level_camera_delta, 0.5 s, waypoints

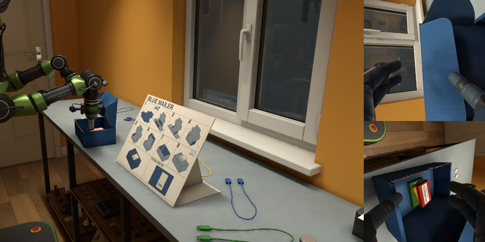R -412 412 1402, -36 64 67, -31 -76 57, 69, tips 0 -42 146, 12 43 147, -12 43 146. L -374 310 1539, 95 28 -11, -28 96 3, 71, tips 0 46 145, 12 -42 147, -12 -42 146. Base. Camera 533, 1 28 96, 100 -2 0

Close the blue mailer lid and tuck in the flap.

R499505500500500501519t500481499i500500500m500500500 L488425492500500504499t500499500i500500500m500500500 B500500500
